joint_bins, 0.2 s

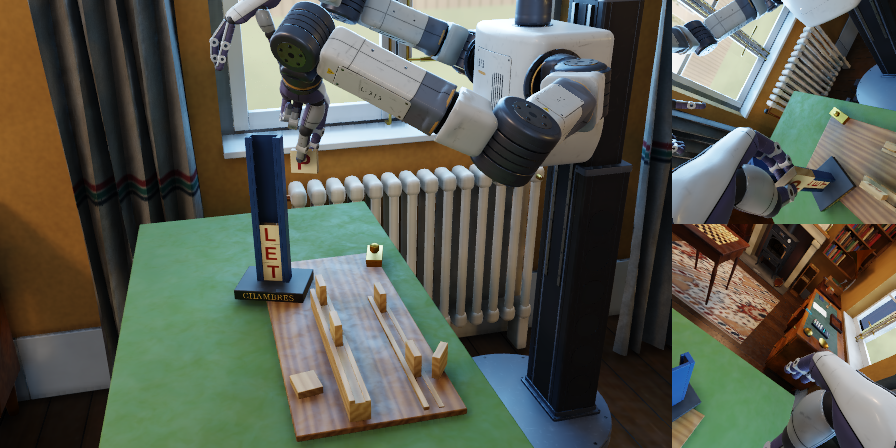R joints 114 11 -81 72 -104 91 -121, 625 6 409, 0 0 -100, 100 0 0, 96, tips 15 -12 123, 21 106 124, 4 106 125, -13 107 122, -28 104 102. L joints 87 48 -58 74 117 -100 -82, 573 259 301, 23 -10 -97, 40 92 0, 7, tips 15 -36 124, 24 -58 125, 7 -58 125, -10 -43 56, -22 -42 51. Torso joints 623. Camera 730 1266 607, -18 -90 -39, -98 21 -3

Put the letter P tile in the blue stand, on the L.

128 128 128 127 128 128 127 255 128 128 128 128 128 128 128 128 128 128 128 128 128 128 128 144 104 123 105 124 127 137 0 128 128 128 128 128 128 128 128 128 128 128 128 128 128 128 127
